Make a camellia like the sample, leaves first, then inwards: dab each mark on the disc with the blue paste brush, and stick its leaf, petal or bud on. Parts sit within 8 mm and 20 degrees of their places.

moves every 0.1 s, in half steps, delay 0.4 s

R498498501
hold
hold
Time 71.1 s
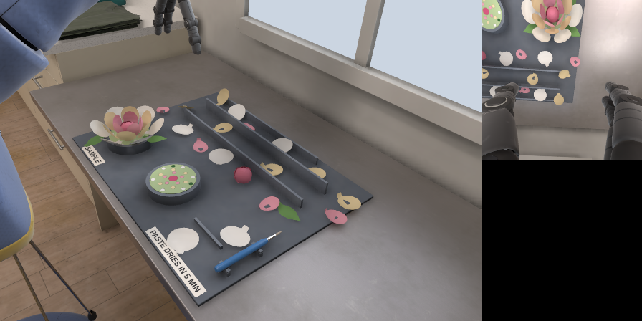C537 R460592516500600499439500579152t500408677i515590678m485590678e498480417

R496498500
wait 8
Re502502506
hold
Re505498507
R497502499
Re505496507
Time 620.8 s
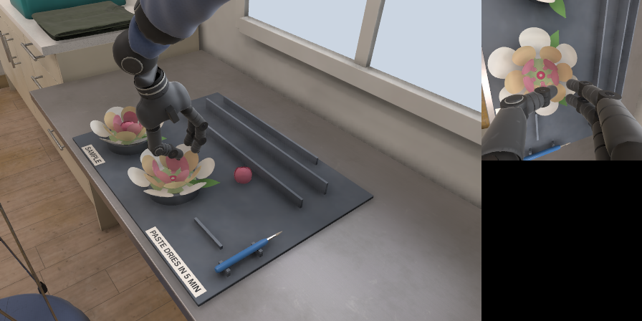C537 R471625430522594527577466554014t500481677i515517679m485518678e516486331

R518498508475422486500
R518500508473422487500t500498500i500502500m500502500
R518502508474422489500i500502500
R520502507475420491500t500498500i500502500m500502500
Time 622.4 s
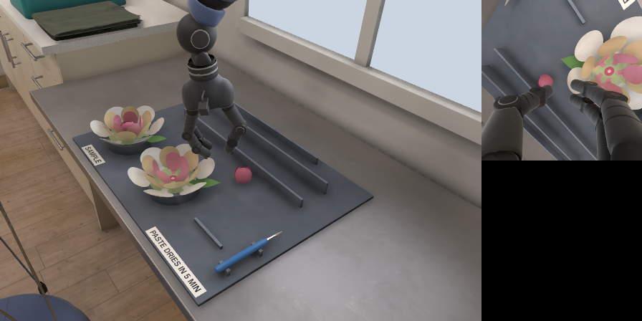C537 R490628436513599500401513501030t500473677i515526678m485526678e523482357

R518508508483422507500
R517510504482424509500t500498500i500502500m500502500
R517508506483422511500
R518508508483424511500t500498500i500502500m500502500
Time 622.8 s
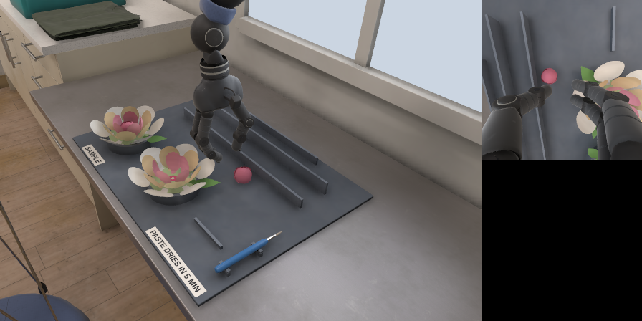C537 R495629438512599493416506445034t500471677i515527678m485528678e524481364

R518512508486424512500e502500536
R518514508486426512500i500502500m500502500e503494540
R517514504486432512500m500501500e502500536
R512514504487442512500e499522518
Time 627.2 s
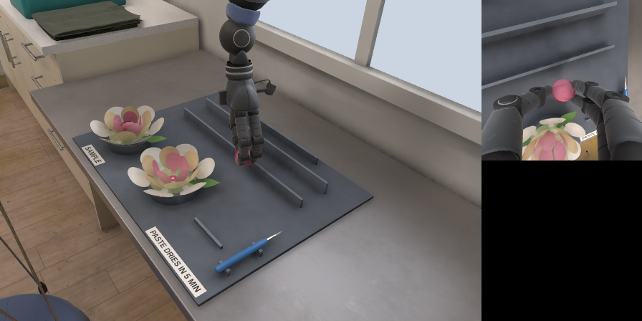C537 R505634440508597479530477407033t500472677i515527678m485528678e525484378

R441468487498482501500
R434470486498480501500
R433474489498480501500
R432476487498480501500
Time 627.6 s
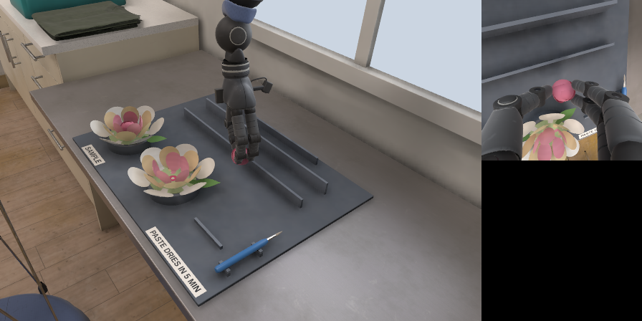C537 R502632440508597479533477408033t500472677i515527678m485528678e525483377

R431480485498480501500e502498514
R429484486498480501500e501500523
R429488486498480501500e499504530
R429494484496480502500
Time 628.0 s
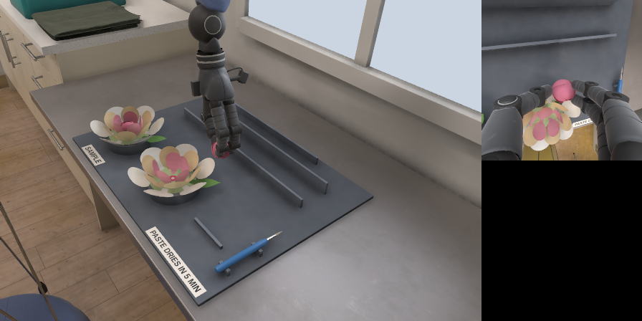C537 R490626437511597480546477414033t500472677i515527678m485528678e525482377

R429500486498480501500
R441514487497482499500
R452524489497486499500
R471526492498492501500
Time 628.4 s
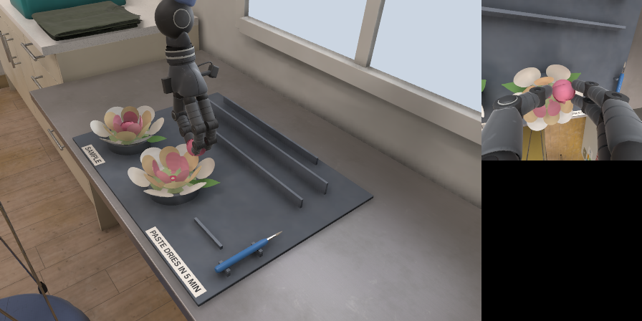C537 R476623434513597481558477422033t500472677i515527678m485528678e525482383

R486520497
R495512498
R496504500
hold
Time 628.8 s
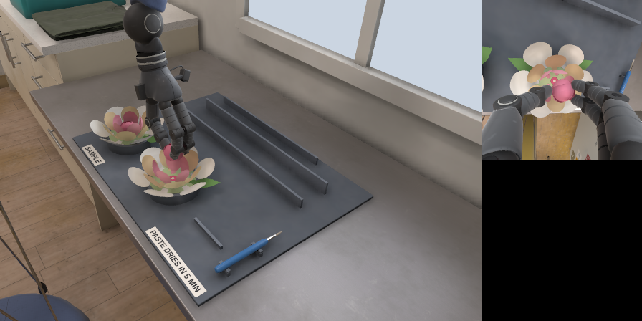C537 R465625431516597481567475430033t500472677i515527678m485528678e524488394

hold
hold
R499508503500498500500
R498518505499498498500
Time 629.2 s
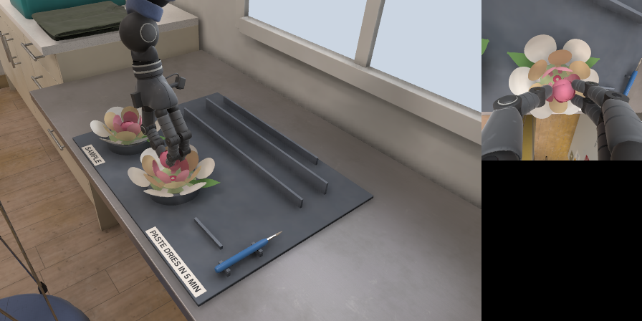C537 R462629431516597481569475432033t500472677i515527678m485528678e524490395

R497524503
R496526502
R499524498
R497516499
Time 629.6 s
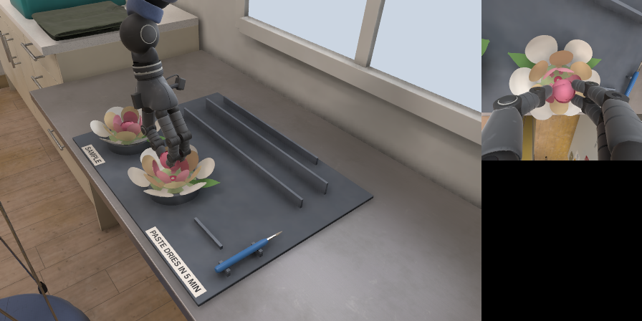C537 R462631431516597481569475432033t500472677i515527678m485528678e523491395

R497510497
R497506499
hold
hold
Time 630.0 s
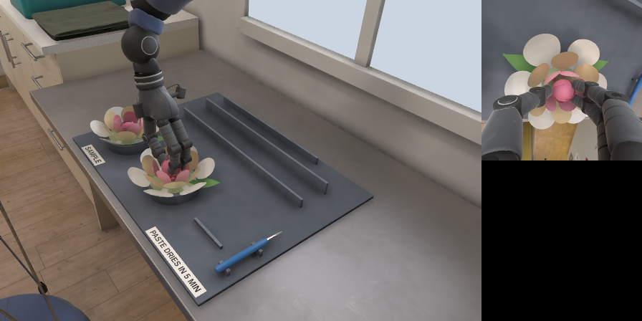C537 R462636431517597481569474433033t500472677i515527678m485528678e523494397

hold
R496500500
R496504500
R497504499e500500496
R497504499e502498495
Re501500493
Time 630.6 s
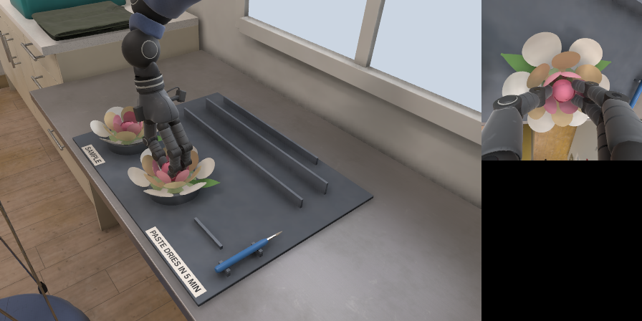C537 R462638431517597481569475432033t500472677i515527678m485528678e522496397

R496502500
hold
hold
hold
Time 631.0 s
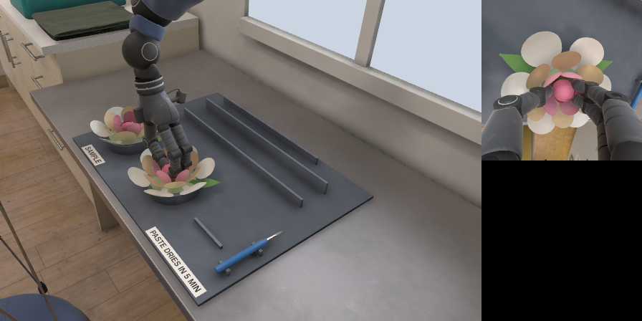C537 R462639431517597481569475432033t500472677i515527678m485528678e522496398

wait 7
R498498501
R500498500
hold
hold
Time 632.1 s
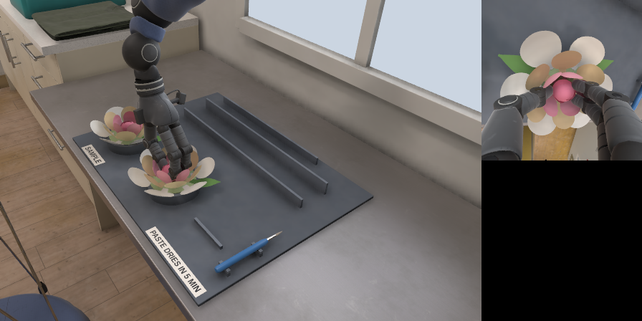C537 R462639431517597481569475432032t500473677i515527678m485529678e522496398

hold
Rt500501499i500499500m500498499
Rt500499500i500499500m500499500
Rt500498500i500502500m500502500
Rt500497500i500503500m500503500
hold
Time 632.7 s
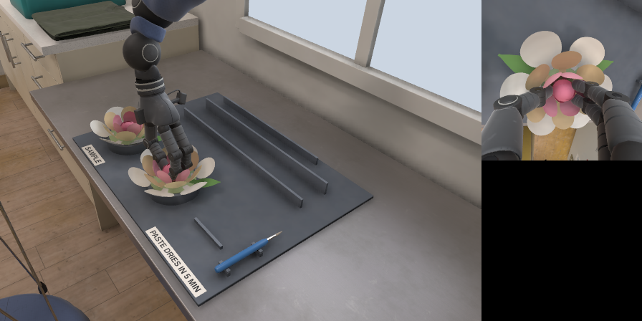C537 R462639431517597481569475432032t500473677i515527678m485529678e522496398

hold
hold
Rt500497501m500503501
hold
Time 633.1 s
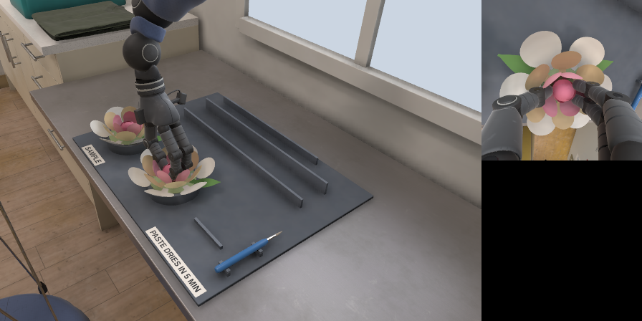C537 R462639431517597481569475432034t500472676i515529678m485529678e522496398

Rt500496501
Ri500502500m500503500
Rt500496501
hold
R496498500504498498500t500495501m500504501
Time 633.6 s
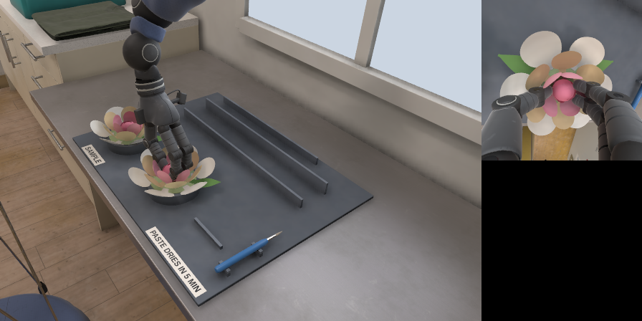C537 R462639431517597481569475433036t500471676i515530678m485530678e522496398

R496498500507498495500
R497498497508498493500
R497498497508498493500i500498500
R497498497506498493500
hold
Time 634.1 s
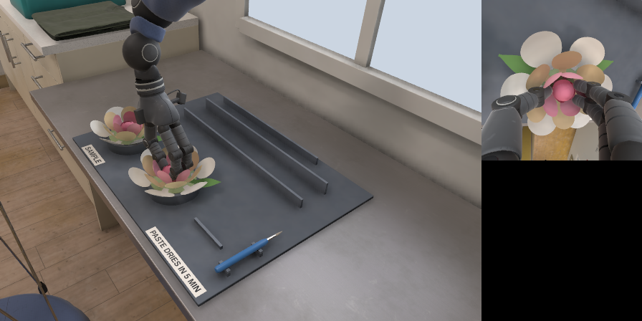C537 R462639432517597482569475433038t500470677i515531678m485531678e522496398

R497498499500500500500
R498498501496500506500
R498496501494502507500
R498496501492504507500t500498500
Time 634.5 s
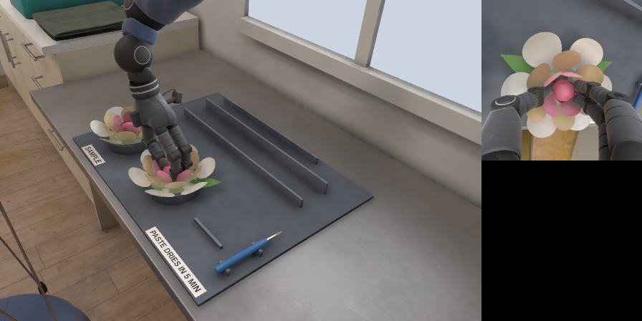C537 R462639431522597486569475432039t500469677i515530678m485532678e522497398

R498496501492504507500
R499496503493502509500t500499500
R499496503493502509500t500500501
R500496500492502507500m500502500
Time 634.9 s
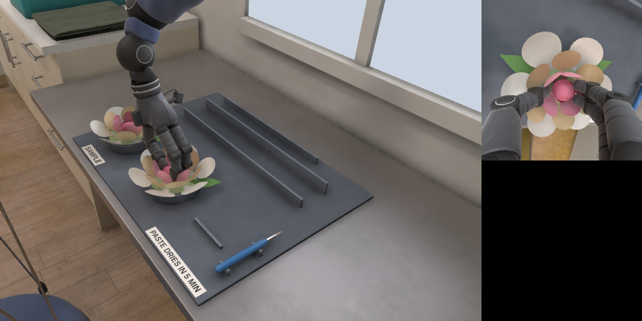C537 R462639431520597484569475433039t500469677i515529678m485532678e522497397

R500496500493502505500
R498498501497502503500
Rm500501500
Rt500500499
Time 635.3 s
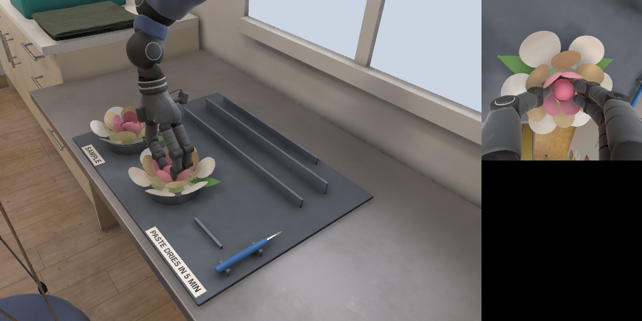C537 R462639431513597478570475433040t500469677i515529678m485533679e522496397

Rm500500499
hold
Rm500499500
R497496499501500497500e502494499
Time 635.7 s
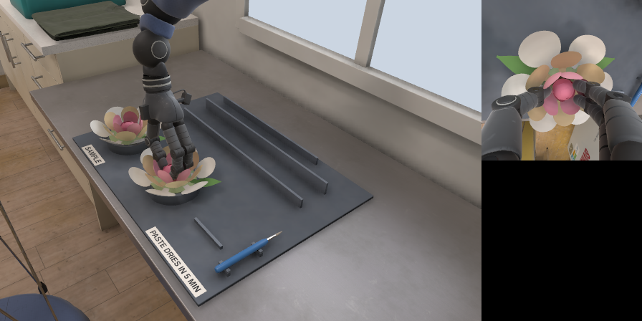C537 R462639432510596475569475432040t500469678i515529678m485533678e522495397

R497496497504498494500
R495496498508498493500m500499500
R495496498508496493500t500501500m500498500
R497496497508496493500
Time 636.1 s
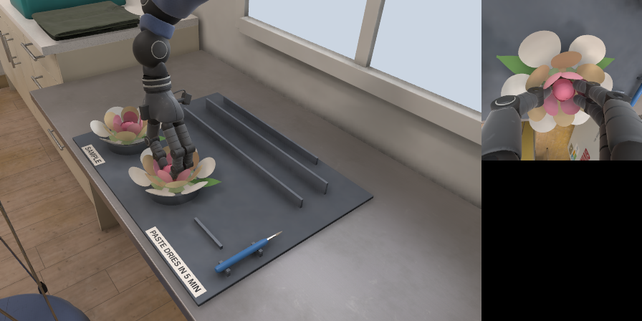C537 R463639432510596475569475432039t500469677i515529678m485533678e522495397

R497496497508498493500m500498500
R497496497509498490500
R497496499509498490500
R496496500506498493500
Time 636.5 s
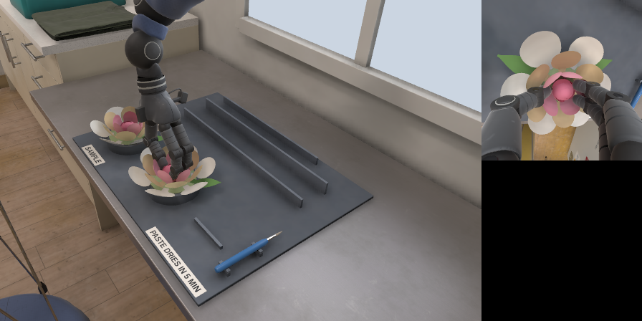C537 R462638431516597480570475433038t500469677i515529678m485532678e522495397

R496498500503498497500
R498498501500500500500
R500496500495502504500
R500496500494502507500t500500501
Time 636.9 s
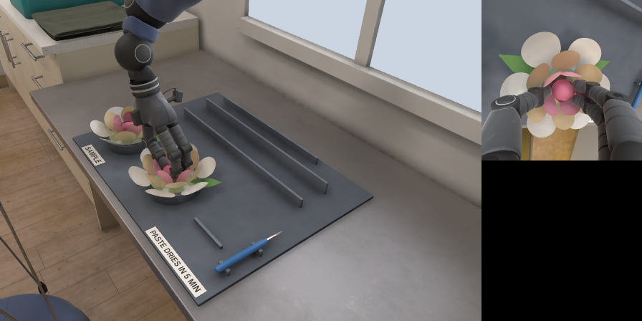C537 R462638431522597487569475432037t500470677i515529678m485530678e522496397

R498496501492502507500
R498496501492502507500
R498496501492504507500t500501500
R500496500493504505500
